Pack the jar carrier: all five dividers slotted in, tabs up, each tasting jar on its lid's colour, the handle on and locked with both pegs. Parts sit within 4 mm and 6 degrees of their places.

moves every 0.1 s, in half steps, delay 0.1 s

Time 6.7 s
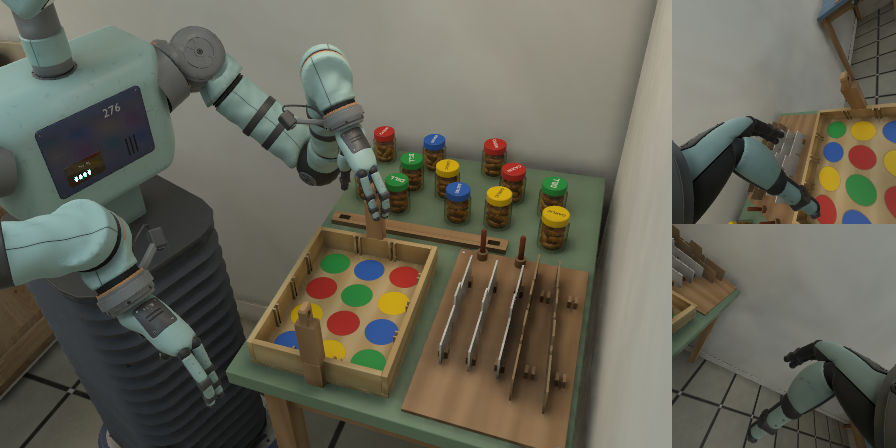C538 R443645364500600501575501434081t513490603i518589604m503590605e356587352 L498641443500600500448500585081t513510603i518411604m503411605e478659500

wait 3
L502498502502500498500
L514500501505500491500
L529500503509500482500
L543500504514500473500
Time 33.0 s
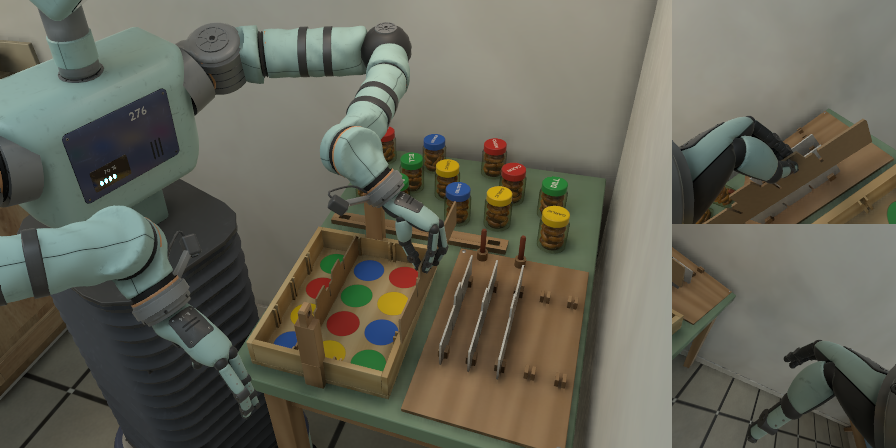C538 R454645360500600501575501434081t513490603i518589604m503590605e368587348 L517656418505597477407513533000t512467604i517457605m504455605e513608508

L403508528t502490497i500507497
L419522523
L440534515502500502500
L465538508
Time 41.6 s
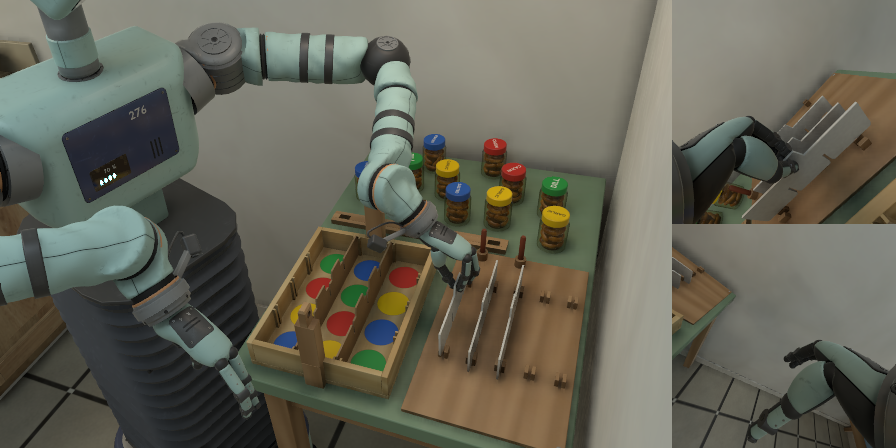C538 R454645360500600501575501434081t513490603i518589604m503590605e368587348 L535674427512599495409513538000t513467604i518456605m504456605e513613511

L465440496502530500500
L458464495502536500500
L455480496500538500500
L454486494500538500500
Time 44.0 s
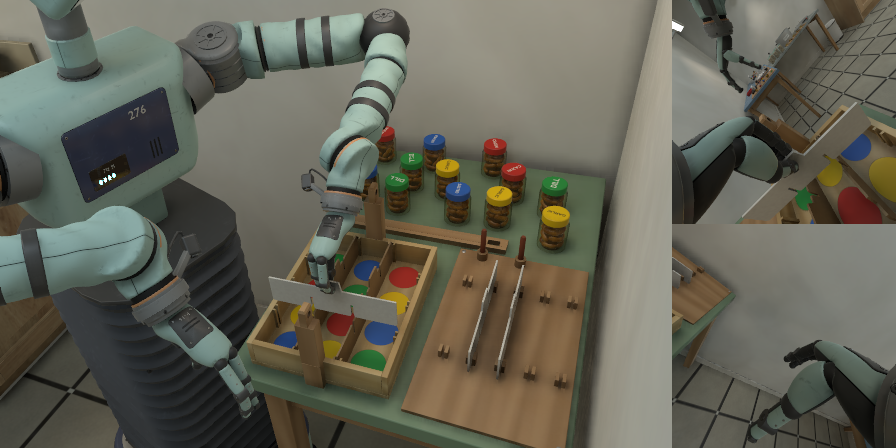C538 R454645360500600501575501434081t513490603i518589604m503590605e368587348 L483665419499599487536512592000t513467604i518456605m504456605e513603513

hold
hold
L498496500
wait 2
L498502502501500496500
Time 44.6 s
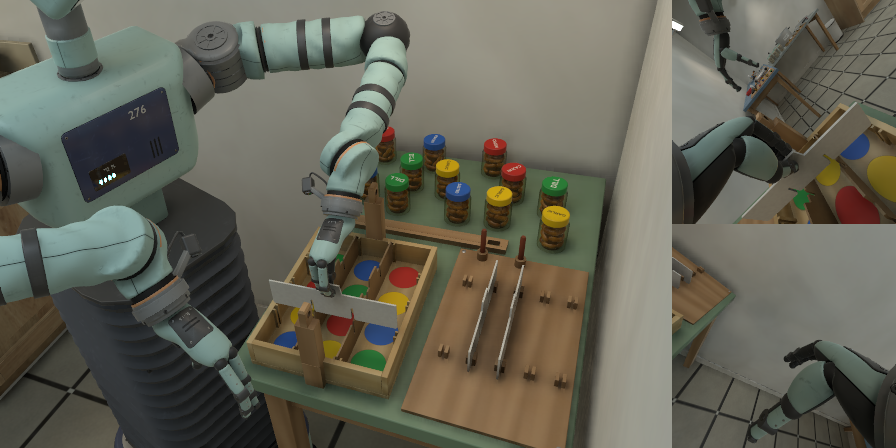C538 R454645360500600501575501434081t513490603i518589604m503590605e368587348 L483666419499599487536512592000t513467604i518456605m504456605e513604513

L496510503501498494500
L494514503501498494500
L494516503499500496500
L491512504
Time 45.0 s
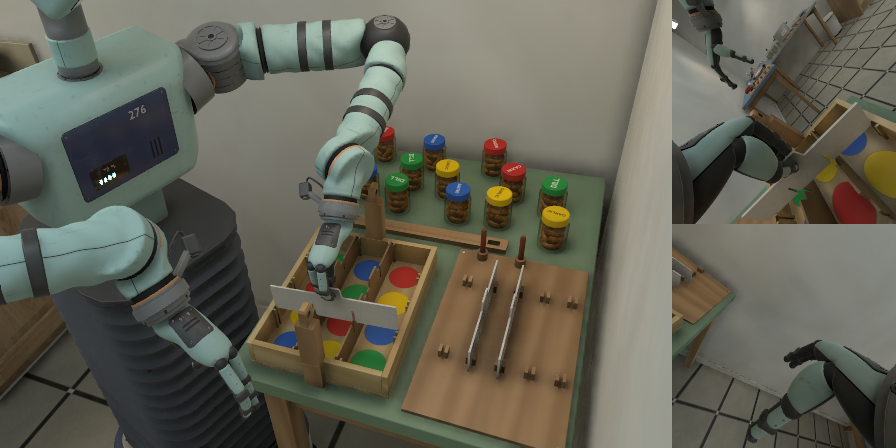C538 R454645360500600501575501434081t513490603i518589604m503590605e368587348 L483669420503599488536510593000t513467604i518456605m504456605e513605512

L487508506
L492508503503500506500
L502514500504500509500
L506520499504500511500
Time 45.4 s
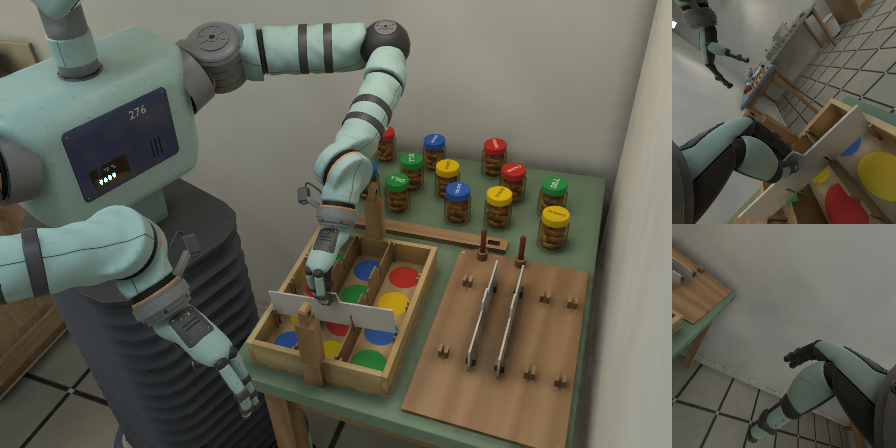C538 R454645360500600500575501434081t513490603i518589604m503590605e368587348 L481672420500599489536511593000t513467604i518456605m504456605e513607512

L504524499504500511500e502504487
L502514500e500502490
L498502500500500502500
hold
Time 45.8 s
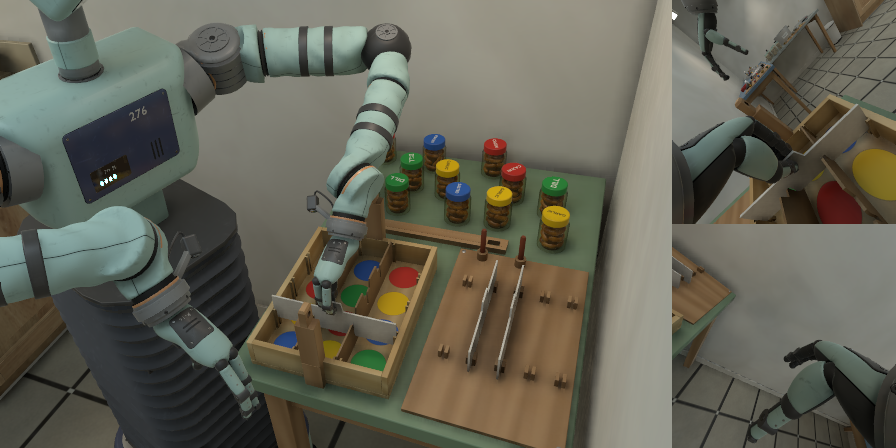C538 R454645360500600501575501434081t513490603i518589604m503590605e368587348 L483676420494599491535511593000t513467604i518456605m504456605e513608511

hold
hold
L498510502500500498500
L496524503
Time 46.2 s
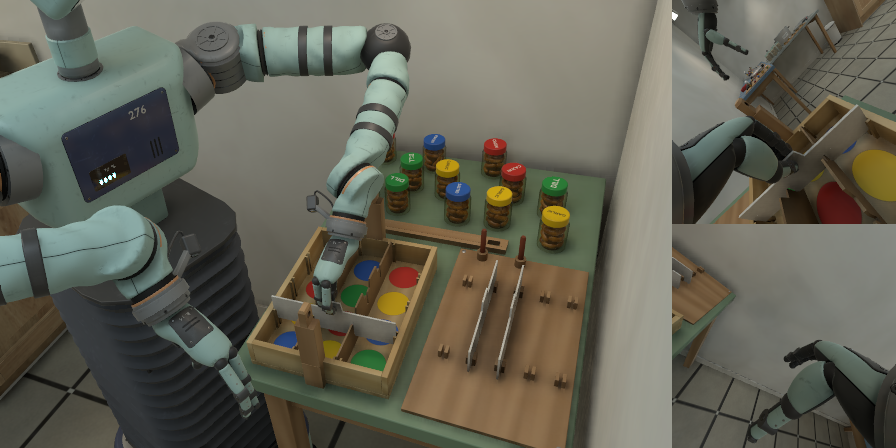C538 R454645360500600501575501434081t513490603i518589604m503590605e368587348 L482676420494599491535511593000t513467604i518456605m504456605e513608510

L496522503500500498500
L496516503t502492498i499506498m500503499
L496508501t501497499i500502499m500501499
L498502500t500501500i500499500m500499500
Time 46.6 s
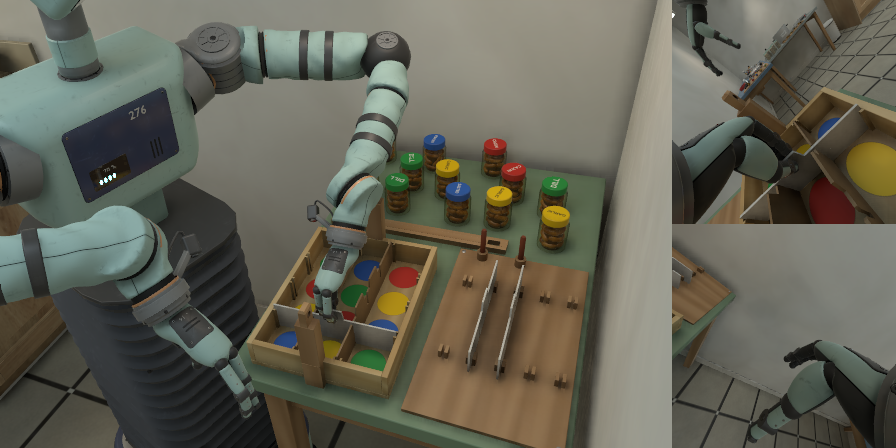C538 R454645360500600501575501434081t513490603i518589604m503590605e368587348 L482681420495599491535511593000t513468604i518456605m504456605e513612510

Lt500501500
Lt500502500i500498500m500498500
Lt500502500i500497500m500497500
Lt500505500i500493500m500493500
hold
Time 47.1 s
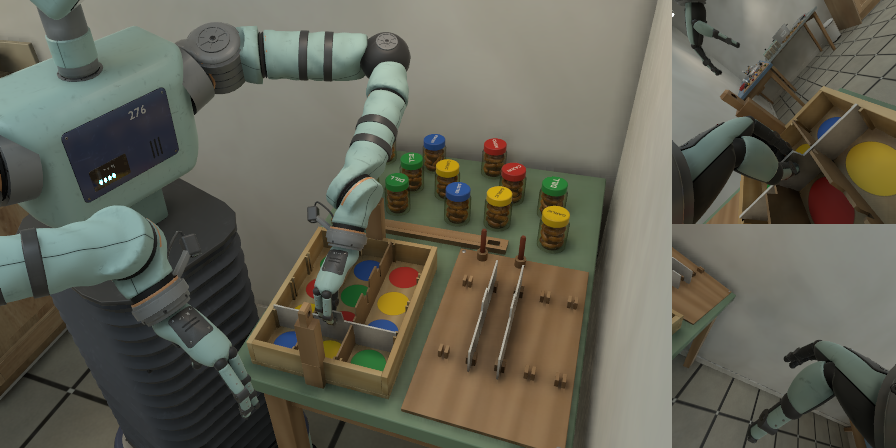C538 R454645360500600501575501434081t513490603i518589604m503590605e368587348 L482682420495599491535510593004t513470604i518454605m504453605e513612510

Lt500503500
L498492502500498500500
L507468503500494500500i499499500
L517446503500486500500
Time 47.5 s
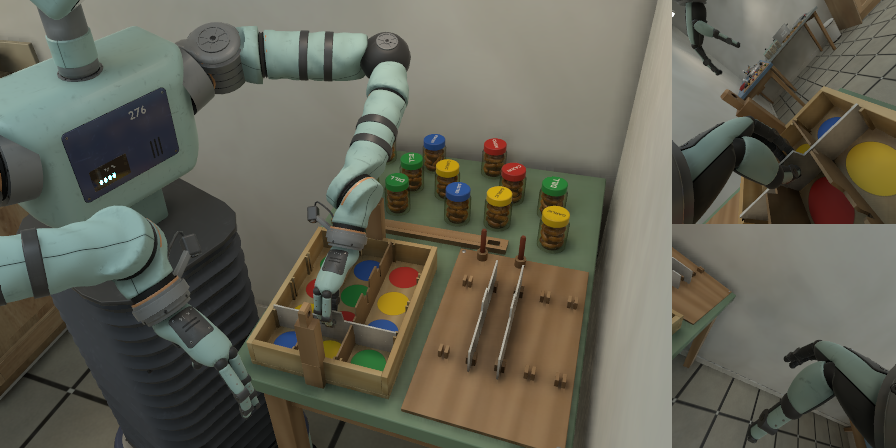C538 R454645360500600501575501434081t513490603i518589604m503590605e368587348 L482681420495599491535510593013t513474604i518448605m504448605e513612510

L531452504500476498500
L545468504500466498500
L551478503498462500500
L552484505498462500500
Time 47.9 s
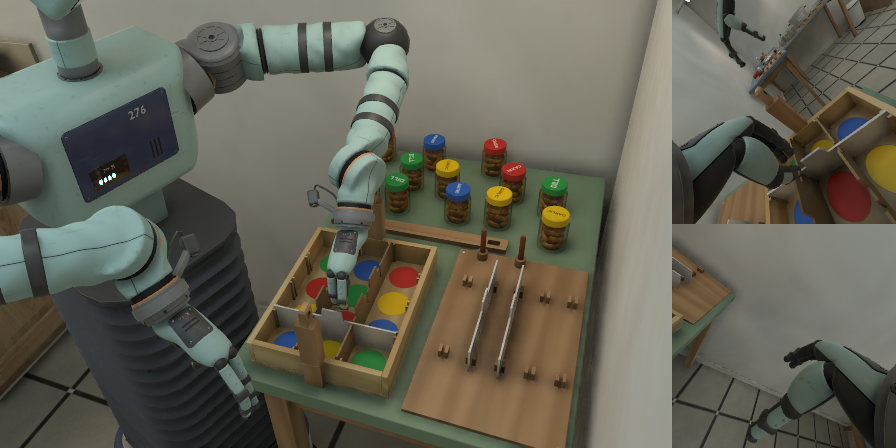C538 R454645360500600501575501434081t513490603i518589604m503590605e368587348 L490672420498599490518510598014t513474604i517447605m504447605e513607514

L552488505500462498500
L552490505500462498500
L551492503500462498500
L551492503500462498500
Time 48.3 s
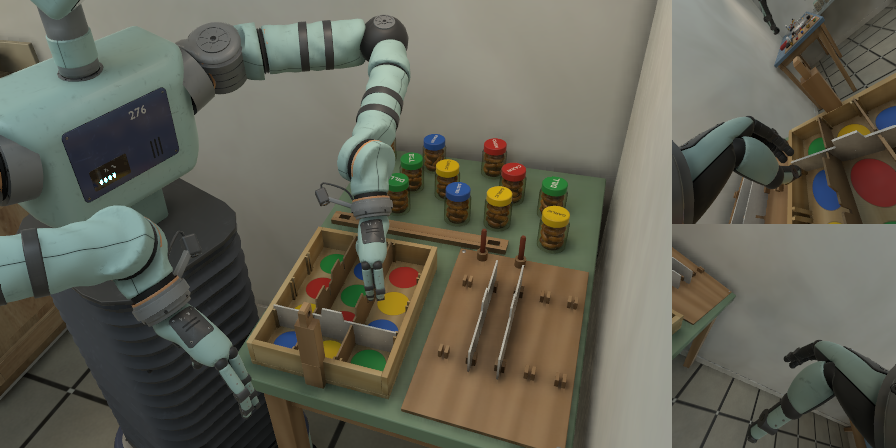C538 R454645360500600501575501434081t513490603i518589604m503590605e368587348 L502670421501599489489511599014t513474604i517447605m504447605e512608519

L549494503498462498500
L550496505498462498500
L552496505500462498500
L551496503500462500500
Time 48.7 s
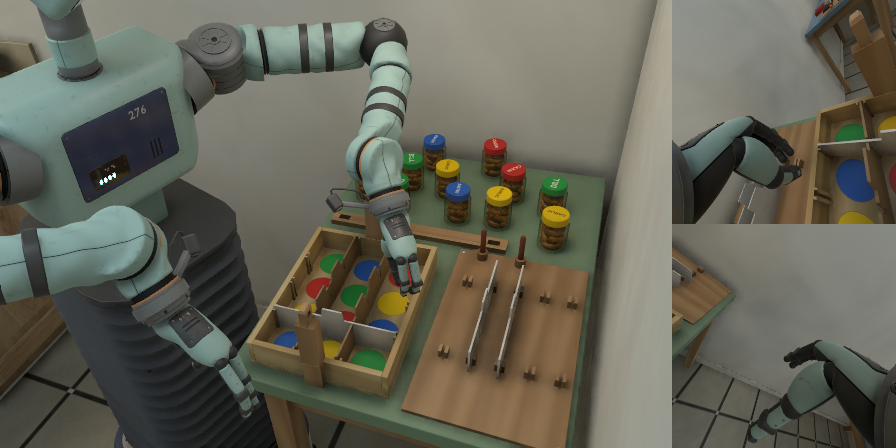C538 R454645360500600501575501434081t513490603i518589604m503590605e368587348 L514669422505599489461512591014t513474604i517447605m504447605e512609519

L549496503500462498500
L549496503500462498500
L551496503500462498500
L551496503500462498500e502500477
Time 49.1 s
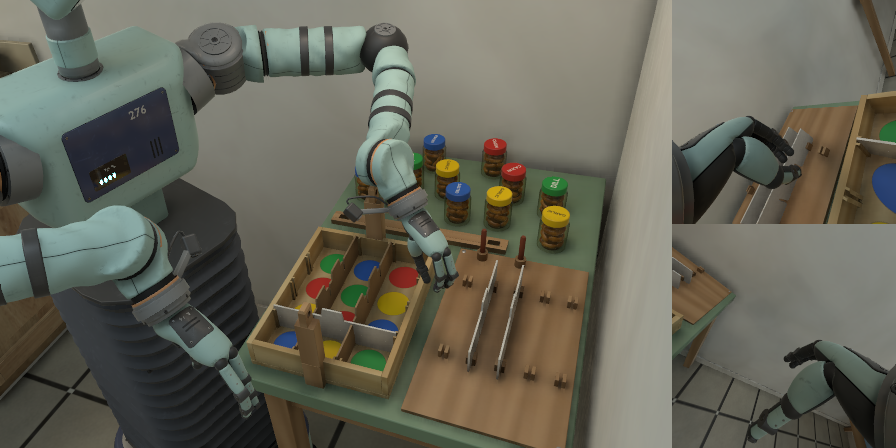C538 R454645360500600501575501434081t513490603i518589604m503590605e368587348 L526669422508599491436512576014t513474604i517447605m504447605e512611517

L552498505500464498500
L549498503500464498500
L549496503500462498500
L547500503500464498500
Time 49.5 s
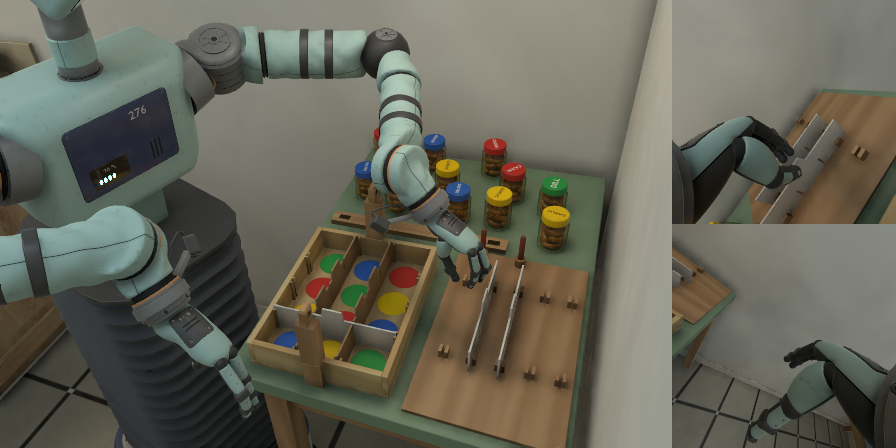C538 R454645360500600500575501434081t513490603i518589604m503590605e368587348 L538669423511599493417513554014t513474604i517447605m504447605e513612512

L531512502500476498500
L511520502500490498500
L500512502
hold
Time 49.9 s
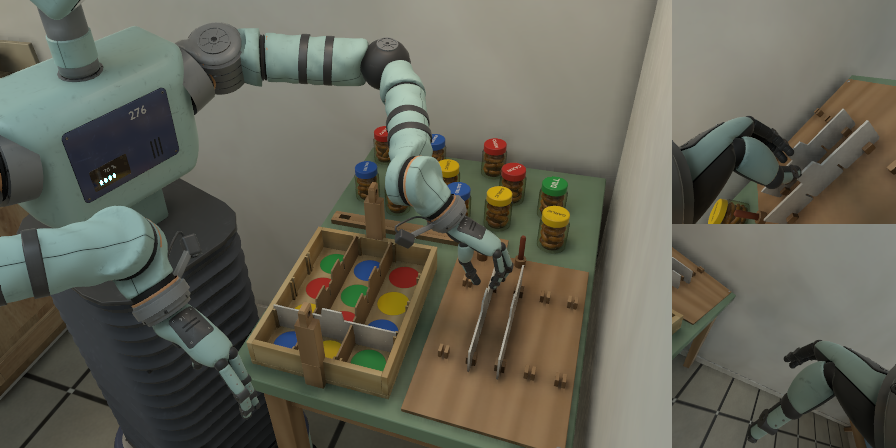C538 R454645360500600501575501434081t513490603i518589604m503590605e368587348 L545672423512599495408513538014t513474604i517447605m504447605e512614508

hold
hold
L498498500
hold
hold
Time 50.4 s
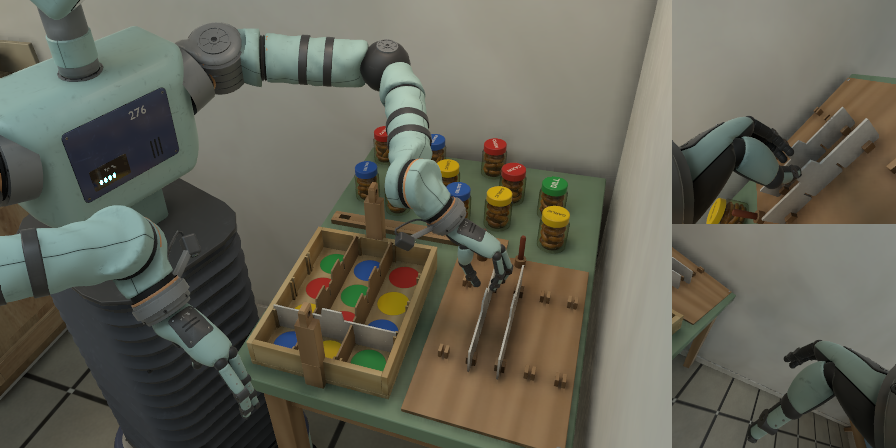C538 R454645360500600501575501434081t513490603i518589604m503590605e368587348 L545673423513599495408514538014t513474604i517447605m504447605e512615508

hold
L500516500500500502500
L500536500
L500536500
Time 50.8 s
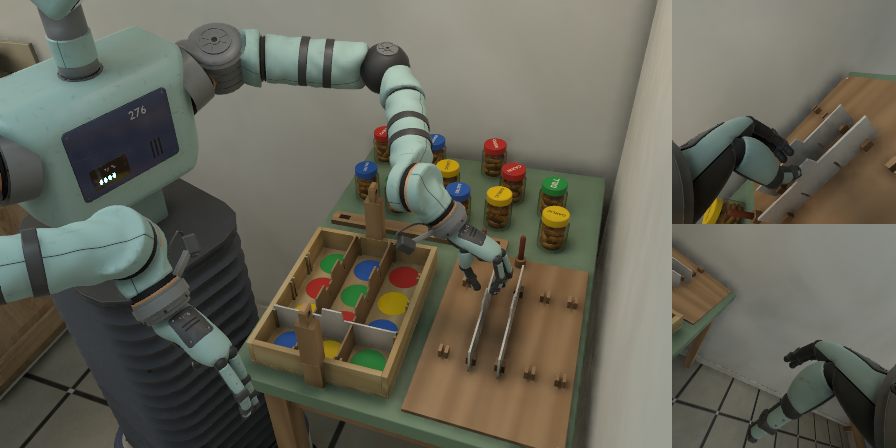C538 R454645360500600500575501434081t513490603i518589604m503590605e368587348 L546676423512599495408513538014t513474604i517447605m504447605e512616507

L498526500t500497500i500503500m500503500
L498512502t500495500i500505500m500505500
L498504502i500506500m500505500
Lt500495500i500506500m500505500
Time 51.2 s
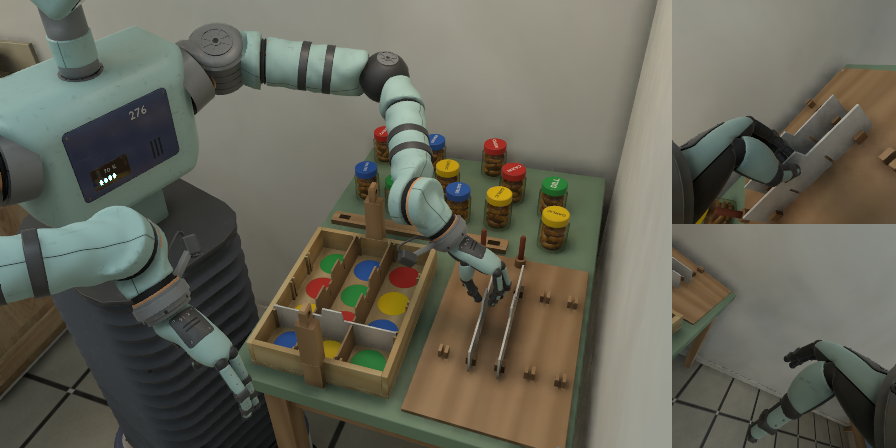C538 R454645360500600501575501434081t513490603i518589604m503590605e368587348 L546681423512599495408513538007t513471604i517451606m504451605e512619506

L498498500t500496500i500506500m500505500
Lt500496500i500505500m500505500
Lt500499500i500503499m500501500
Lt501494498i500504498m500501499
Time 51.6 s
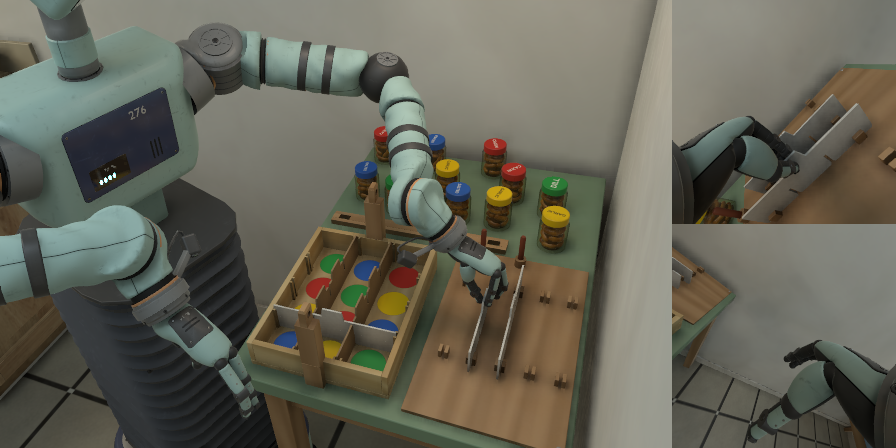C538 R454645360500600501575501434081t513490603i518589604m503590605e368587348 L546681423512599495408513538000t513468605i518456606m504455606e511620506

Lt501489496i500506497m500502498
Lt501488495i499507497m500503498
Li499508497m500504498
L496490503i499509497
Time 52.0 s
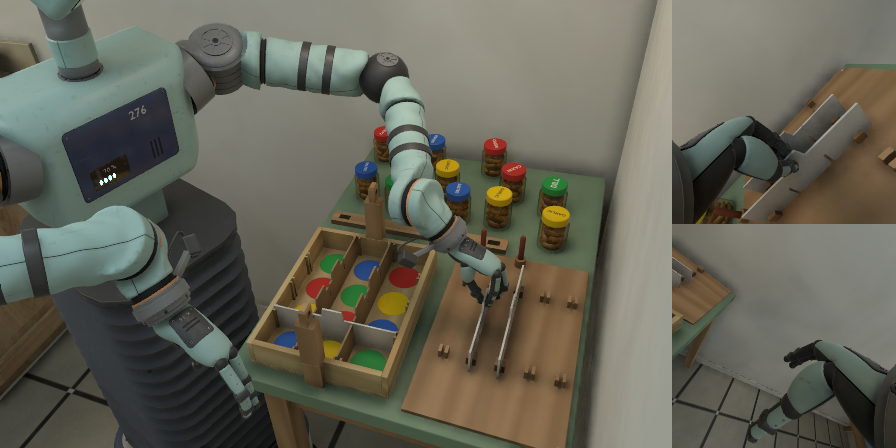C538 R454645360500600501575501434081t513490603i518589604m503590605e368587348 L546682423512599495408513538000t513467604i518456606m503455605e511620506

L498462502
L498432500500502500500e507460505
L489414504500506500500
L479408506500514500500
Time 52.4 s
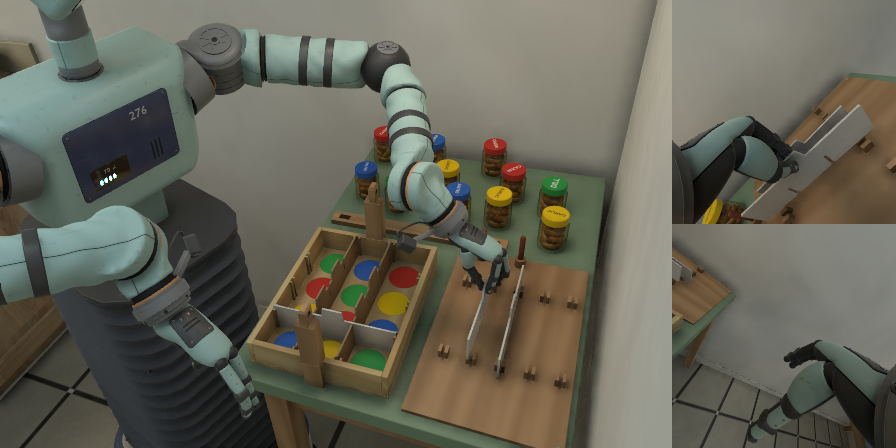C538 R454645360500600501575501434081t513490603i518589604m503590605e368587348 L545672423512599495409513539000t513467604i518457606m503455605e512615507

L467426508500524500500
L457452512502532500500
L455468512502536500500
L454480513500536500500
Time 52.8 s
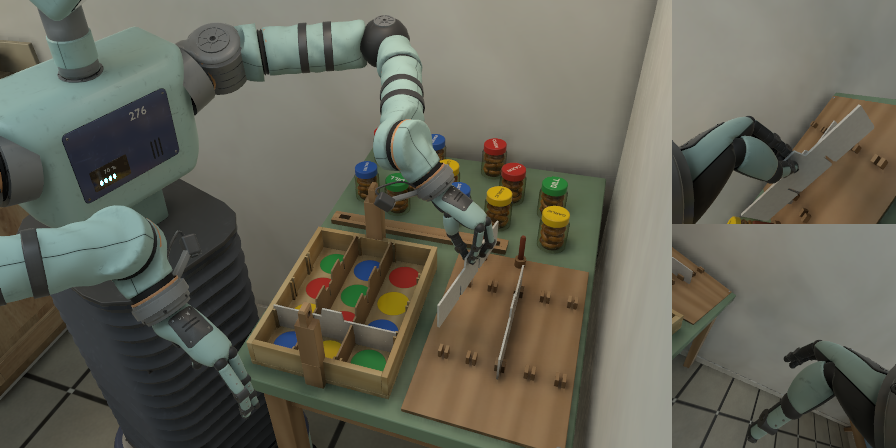C538 R454645360500600501575501434081t513490603i518589604m503590605e367587348 L538658425511599493418513556000t513467604i518457606m503455605e513607514

L454488513500536500500
L454490513500536500500
L452492513500536500500
L452496513500538500500
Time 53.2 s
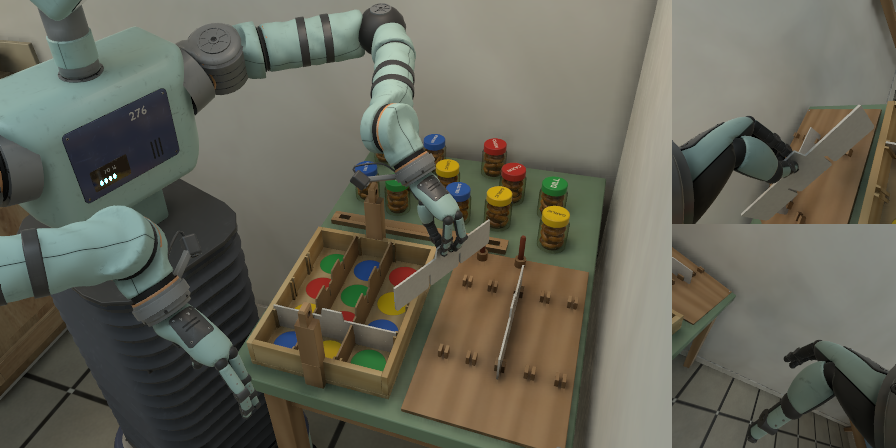C538 R454645360500600501575501434081t513490603i518589604m503590605e368587348 L528656427510599490437514577000t513467604i518457606m503455605e512604523

L453498511500538500500
L453498511502536500500
L454498513502536500500
L454498513500536502500
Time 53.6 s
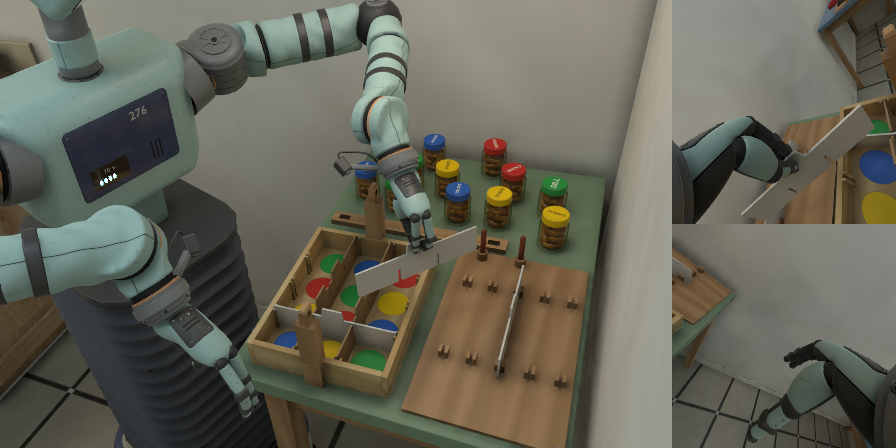C538 R454645360500600501575501434081t513490603i518589604m503590605e368587348 L517656430508599489462513591000t513467604i518457606m503455605e511602528

L451498511500536502500
L453498511500536500500e496486511
L454498513500536500500
L454498513502536500500
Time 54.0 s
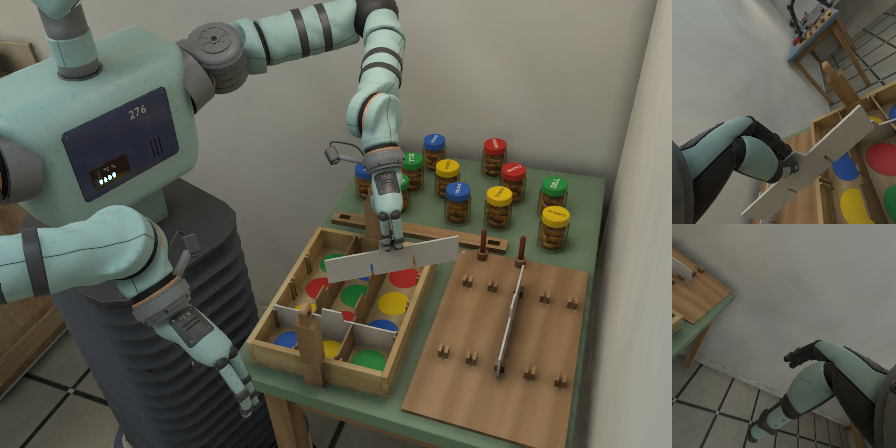C538 R454644360500600500575501434081t513490603i518589604m503590605e368587348 L507656432504599487488514598000t513467604i518457606m503455605e509600532

L451502511502536500500
L453502511500536500500
L453504511500536500500
L453506511500536500500
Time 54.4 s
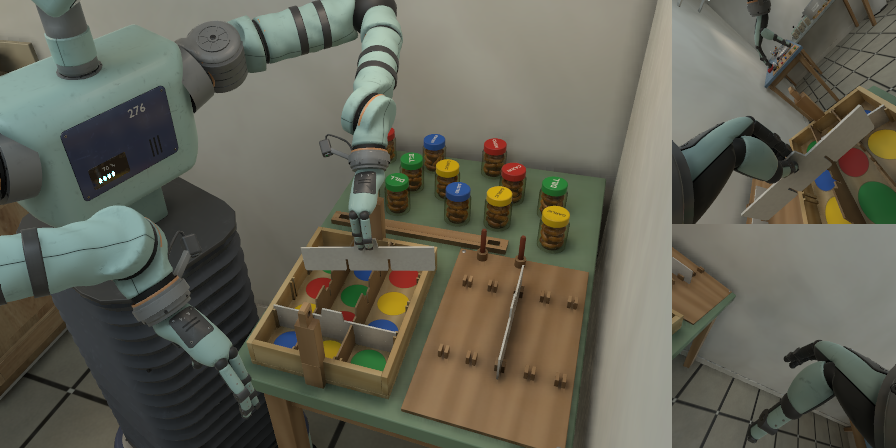C538 R454645360500600501575501434081t513490603i518589604m503590605e368587348 L497657435501599487516513598000t513467604i518457606m503455605e509599534

L459520510500532500500
L469534508500524500500
L483536505502512500500
L492530503502504500500
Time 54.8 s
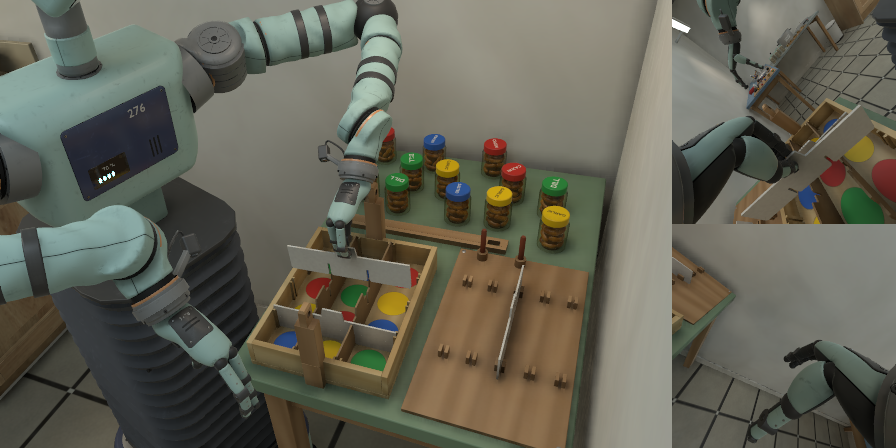C538 R454645360500600500575501434081t513490603i518589604m503590605e368587348 L489663436498599487536513593000t513467604i518457606m503455605e509602533

L496516501
L498502500
hold
hold
hold
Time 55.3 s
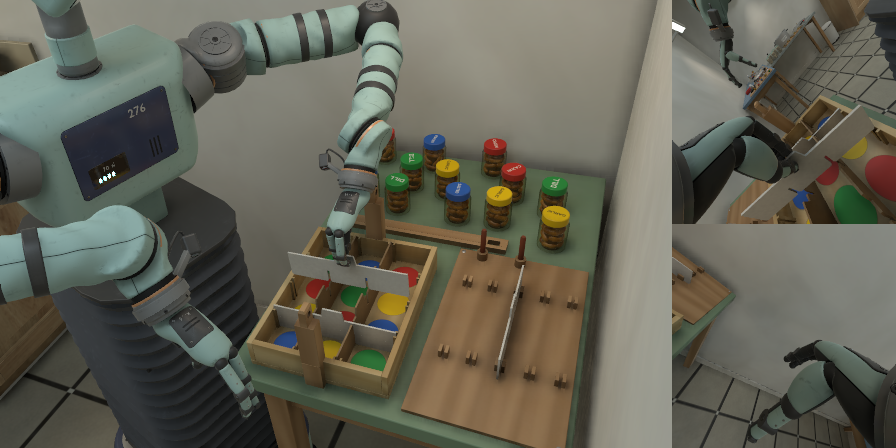C538 R454645360500600500575501434081t513490603i518589604m503590605e368587348 L489666436498599488537512592000t513467604i518457606m503455605e510604532

L498502500498496498500
L498508500496492499500
L496514501
L494516501498498498500
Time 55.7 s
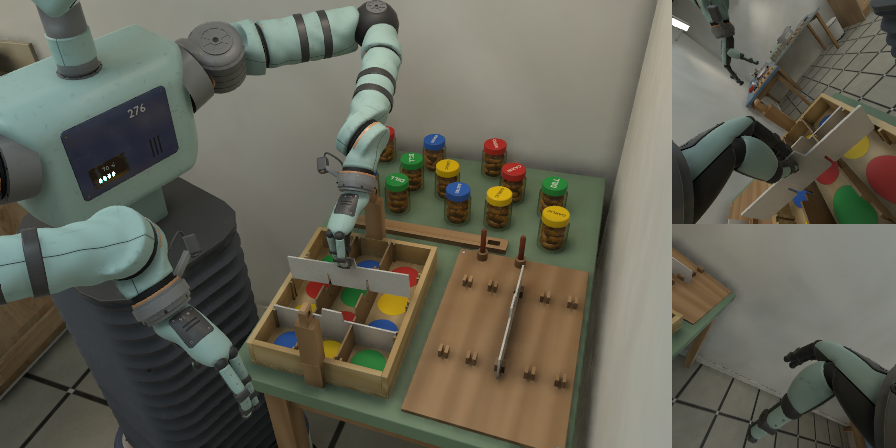C538 R454645360500600501575501434081t513490603i518589604m503590605e368587348 L489668436499599486533514593000t513467604i518457606m503455605e509605532

L491512504
L489506504
L494508501503500504500
L502514500504500509500
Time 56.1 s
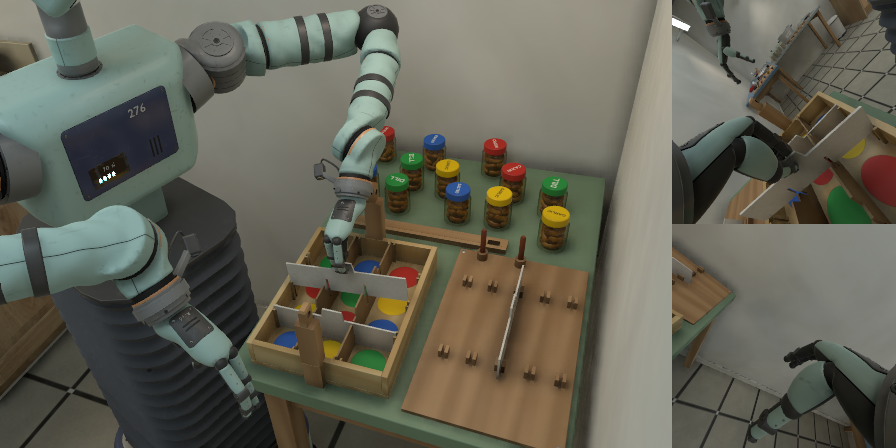C538 R454645360500600501575501434081t513490603i518589604m503590605e368587348 L488671437500599485533514593000t513467604i518457606m503455605e509607532

L504520497504500511500
L504524499504500511500
L502514500t503489496
L498502500500500502500
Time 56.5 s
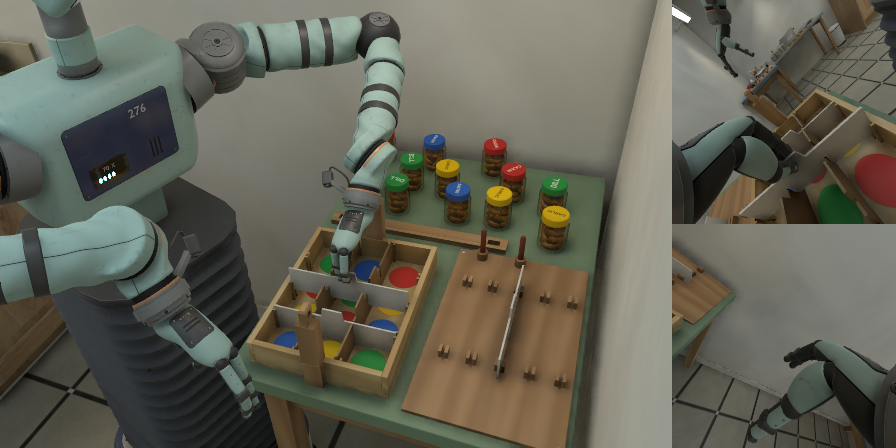C538 R454645360500600501575501434081t513490603i518589604m503590605e368587348 L489676436491599489532514594000t512467604i518457606m503455605e510610531

hold
hold
hold
L498510500
L498524502e503510493
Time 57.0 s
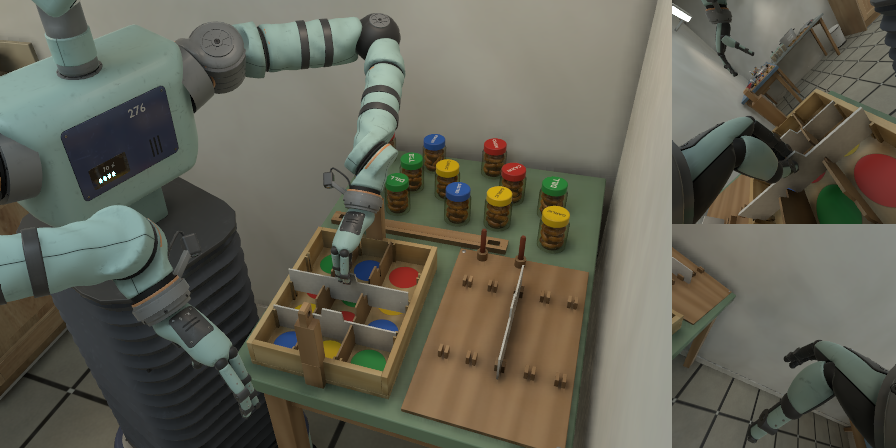C538 R454645360500600500575501434081t513490603i518589604m503590605e368587348 L489676436491599489532514594000t513467604i518457606m503456605e510611530

L498522502500500498500
L498514500t501491498i499506498m500503499
L496506501t500497499i500502499m500501499
L496502501t500501500i500499500m500499500
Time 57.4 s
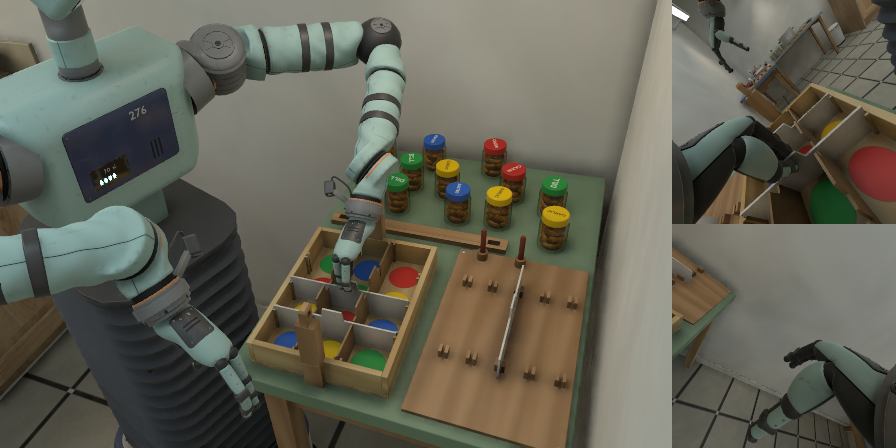C538 R454645360500600501575501434081t513490603i518589604m503590605e368587348 L489681436492599488532514594000t513467604i518457606m503455605e510613529

Li500499500
Lt500502500i500498500m500498500
Lt500502500i500498500m500497500
Lt500506500i500493500m500493500
